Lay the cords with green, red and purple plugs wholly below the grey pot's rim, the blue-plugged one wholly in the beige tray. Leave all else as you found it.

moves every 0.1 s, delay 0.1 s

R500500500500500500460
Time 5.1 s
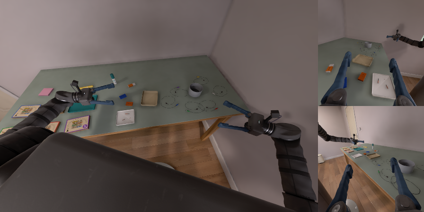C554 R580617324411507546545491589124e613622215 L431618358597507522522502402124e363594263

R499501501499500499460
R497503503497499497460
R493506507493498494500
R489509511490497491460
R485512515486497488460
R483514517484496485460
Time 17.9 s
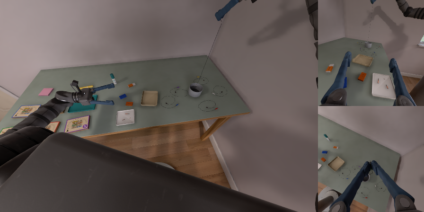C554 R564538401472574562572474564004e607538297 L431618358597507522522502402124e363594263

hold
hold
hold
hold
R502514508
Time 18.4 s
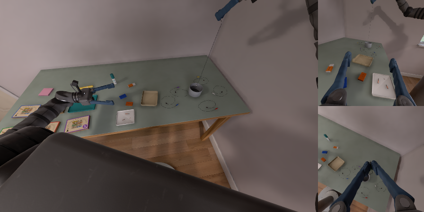C554 R564538401472574562572474564004e607538297 L431618358597507522522502402124e363594263

R506528514
R516544513499499501500
R525549503
R522546481
R508539463499500500500e533539475
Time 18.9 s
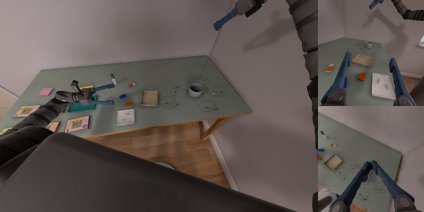C554 R570552403471574561572475564004e611547295 L431618358597507522522502402124e363594263

R482534459
R461531469498499500500
R450529495
R451528520498499501500
R469527541
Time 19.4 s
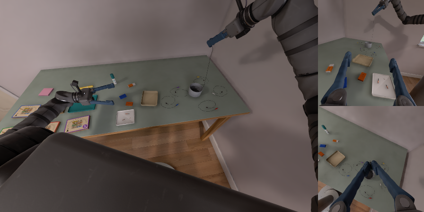C554 R560564394471574560572475565004e616557291 L431618358597507522522502402124e363595263

R492527552
R520526549500500500500
R541527537
R553527512500501500500e511513492
R555527487e529521478
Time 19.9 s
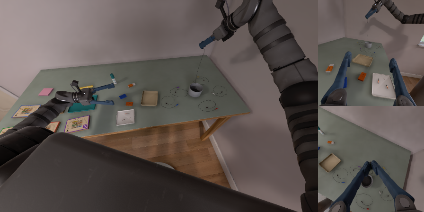C554 R564576411470576558572477566004e605559299 L431618358597507522522502402124e363594263

R541526464e541529466
R521526449499500500500e542531461
R492526447e531530467
R469527455498499500500e515527479
R451527476
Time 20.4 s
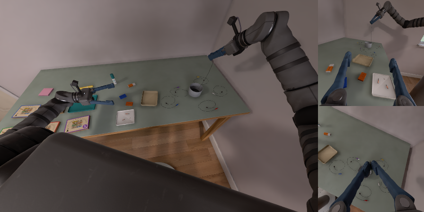C554 R572585396471575559572477565004e617569288 L431618358597507522522502402124e363594263

R444527500498499500500
R453527526498499500500
R469526545
R496526553499500500500
R519526550499500500500
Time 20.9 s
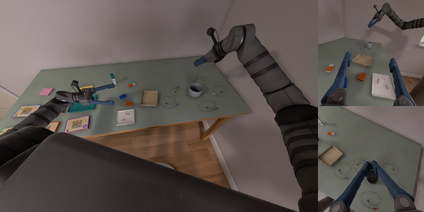C554 R555597403470577556571479567004e607574294 L431618358597507522522502402124e363595263

R542527533
R554526512500501499500e507507494
R553527485500501499500e527518476
R543527463e538525464
R518526449499500499500e538529458
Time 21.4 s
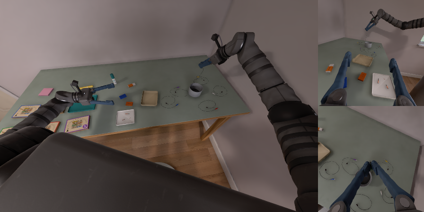C554 R572607406471578555572479567004e609577291 L431618358597507522522502402124e363594263

R493526445
R467526457497499500500
R451527475
R446527503497499500500
R452527526
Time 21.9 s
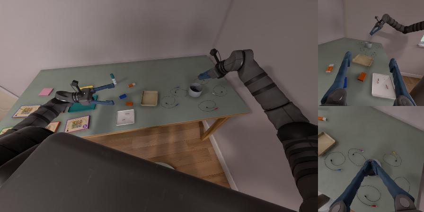C554 R562618392471579553571480568004e614587283 L431618358597507522522502402124e363595263

R472525546498500499500
R494525553
R520528540499501499500
R538533518499501499500
R541540493498501498500e509517486
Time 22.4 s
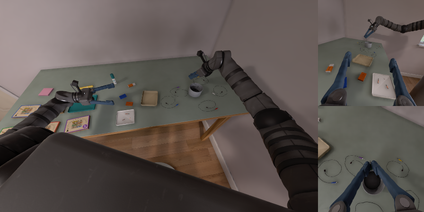C554 R558627407472581551571482568004e600585294 L431618358597507522522502402124e363595263

R532547477497500498500
R516551476496500498500
R505550483496500498500
R501543491
R501533497
